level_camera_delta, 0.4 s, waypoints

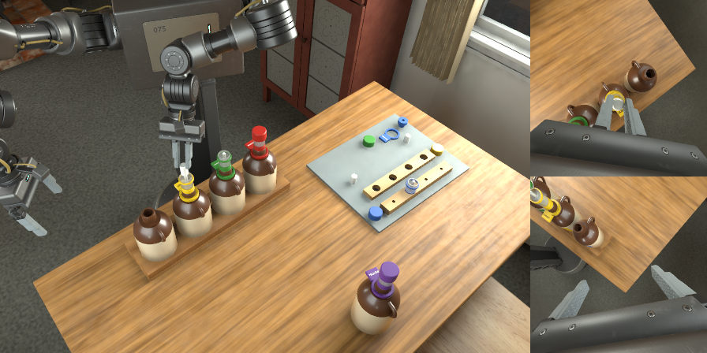R -493 844 625, 26 97 0, 1 0 -100, 110. L -221 918 833, -6 91 -40, -99 0 15, 19. Base. Camera 1234, 0 76 65, 100 0 0

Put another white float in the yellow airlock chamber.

R500500500500500500500 L501511499501500500494 B500500500
